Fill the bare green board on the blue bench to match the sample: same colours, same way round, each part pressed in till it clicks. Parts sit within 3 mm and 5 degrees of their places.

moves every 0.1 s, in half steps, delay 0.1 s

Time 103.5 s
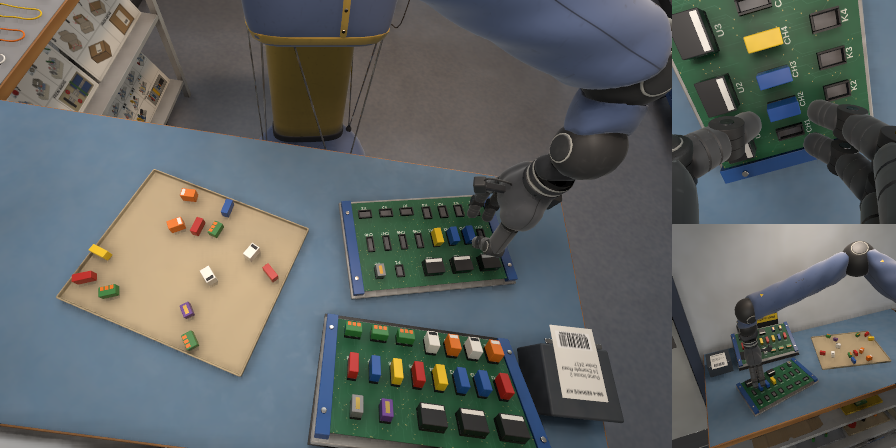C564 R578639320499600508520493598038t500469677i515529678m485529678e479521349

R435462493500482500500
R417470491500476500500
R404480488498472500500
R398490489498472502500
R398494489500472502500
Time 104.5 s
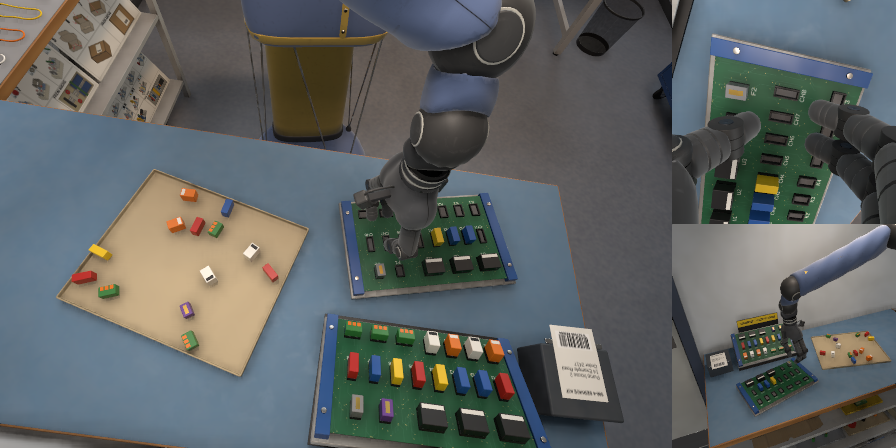C564 R525633313497600504469495595039t500469677i515530678m485530678e435504352

R400498488498472500500e425482516
R400496488500472500500e427486518
R400498488500472500500e423496516
R400496488500472500500e410518507
R398498489500472502500e410522509
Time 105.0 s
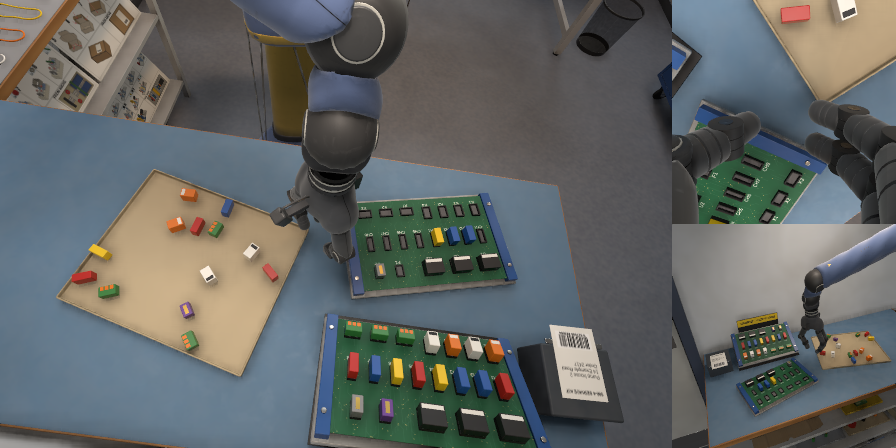C564 R497633310497600503444496583039t500469677i515530678m485530678e411502357

R396500489498472502500e409526512
R400496490498472500500e407530514
R400496488500472500500
R398498489500472502500
R400496488500472502500
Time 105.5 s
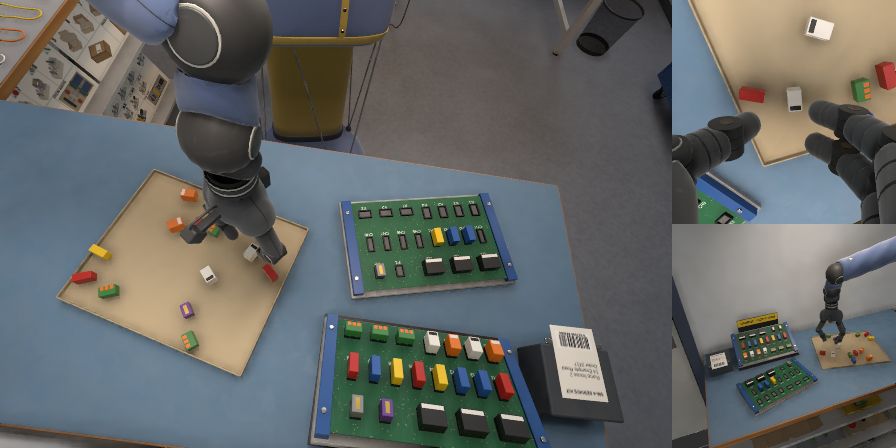C564 R471633306498600501425497566039t500469677i515530678m485530678e390506362

R400496488500470500500e416532527
R400496488498470500500e414538527
R396500489500472500500e429520534
R398502489500472500500
R400508490498472502500
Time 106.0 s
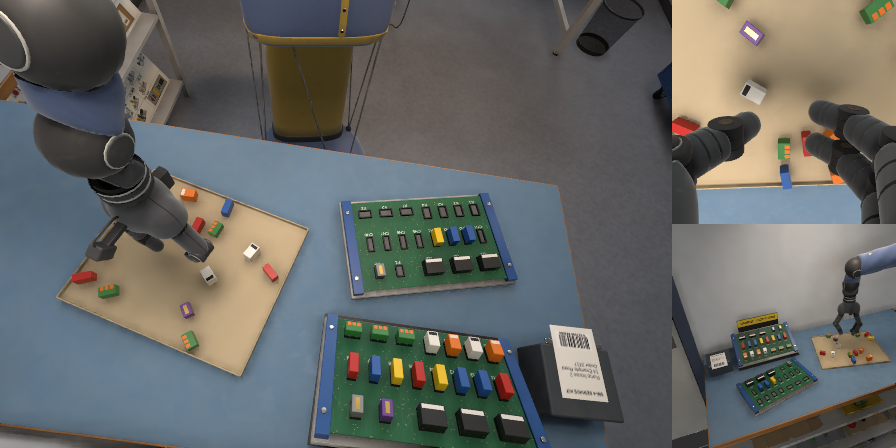C564 R439633302499600500408499540039t500469677i515530678m485530678e365512374

R400516488498472502500
R398524489500472500500e436548525
R398530489500472500500e436556523
R400532488500472500500e450540523
R415530491500476502500
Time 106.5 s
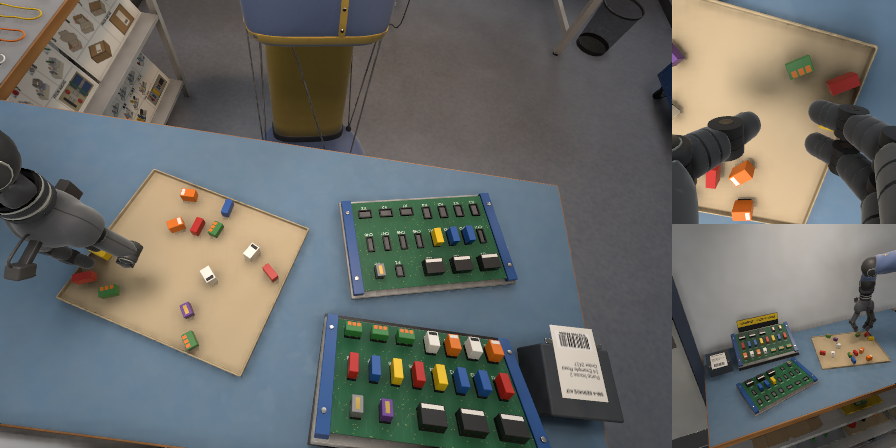C564 R413640299500600500401500516039t500469677i515530678m485530678e351520381

R431524493498480502500e467536515
R453518497498486500500e471542509
R472512499500492500500e480532504
R488504499e494518497
hold
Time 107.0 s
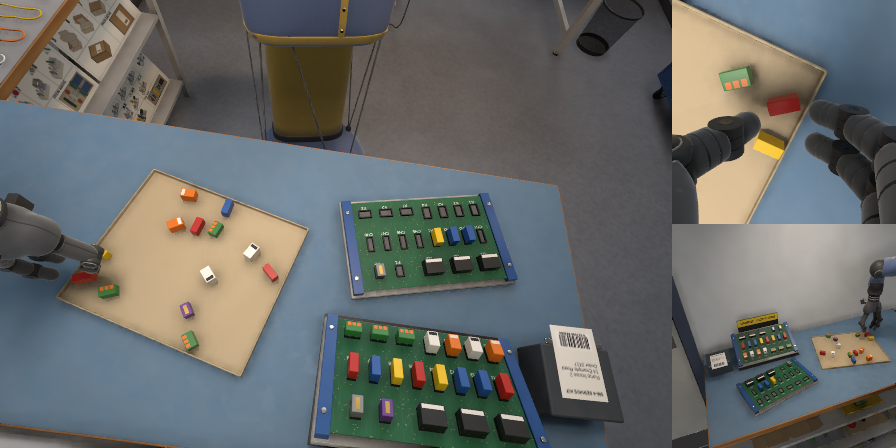C564 R398647297501600500400501501039t500469677i515530678m485530678e342529385

hold
hold
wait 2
R502496502
R504494502
hold
